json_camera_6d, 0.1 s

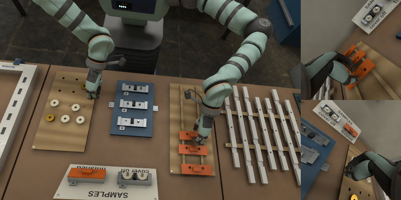R -203 -22 670, -11 44 89, -37 81 -45, 1, tips 13 33 104, 19 47 105, 6 47 104. L 169 126 660, -12 43 90, 2 -90 43, 26, tips 12 -20 104, 20 -58 105, 5 -59 106. Camera 677, 11 -43 -90
{"right": {"position": [-0.203, -0.022, 0.670], "rotation": [0.923, 0.379, -0.071, -0.368, 0.813, -0.451], "gripper": 0.001, "thumb": [0.013, 0.033, 0.104], "index": [0.019, 0.047, 0.105], "middle": [0.006, 0.047, 0.104]}, "left": {"position": [0.169, 0.126, 0.660], "rotation": [-0.993, -0.066, -0.097, 0.018, -0.902, 0.432], "gripper": 0.026, "thumb": [0.012, -0.020, 0.104], "index": [0.020, -0.058, 0.105], "middle": [0.005, -0.059, 0.106]}}

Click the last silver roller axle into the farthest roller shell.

{"right": {"position": [-0.174, -0.005, 0.664], "rotation": [0.979, 0.203, 0.007, -0.176, 0.866, -0.468], "gripper": 0.000, "thumb": [0.013, 0.036, 0.103], "index": [0.019, 0.046, 0.104], "middle": [0.006, 0.045, 0.104]}, "left": {"position": [0.169, 0.127, 0.660], "rotation": [-0.993, -0.066, -0.097, 0.018, -0.901, 0.432], "gripper": 0.026, "thumb": [0.012, -0.020, 0.105], "index": [0.020, -0.059, 0.105], "middle": [0.005, -0.059, 0.106]}}
